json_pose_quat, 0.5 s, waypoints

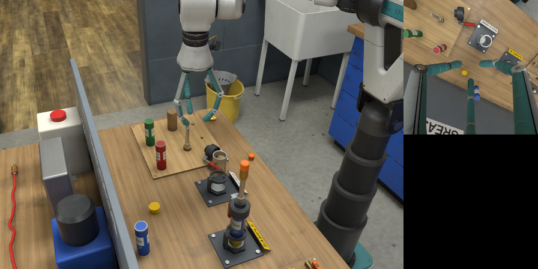R 553 -97 267, 0 -1 -100, 0 100 -1, 44, tips 0 -28 200, 25 14 199, -25 14 200. Base. Camera 845 646 804, -31 -74 -60, -93 37 2
{"arm": {"position": [0.553, -0.097, 0.267], "rotation": [0.001, 0.001, -1.000, 0.004], "gripper": 0.044, "thumb": [0.000, -0.028, 0.200], "index": [0.025, 0.014, 0.199], "middle": [-0.025, 0.014, 0.200]}, "base": [0.000, 0.000, 0.000]}

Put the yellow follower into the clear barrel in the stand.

{"arm": {"position": [0.552, -0.105, 0.267], "rotation": [0.000, 0.000, -1.000, 0.000], "index": [0.025, 0.015, 0.200], "middle": [-0.025, 0.015, 0.200]}, "base": [0.010, 0.028, 0.011]}
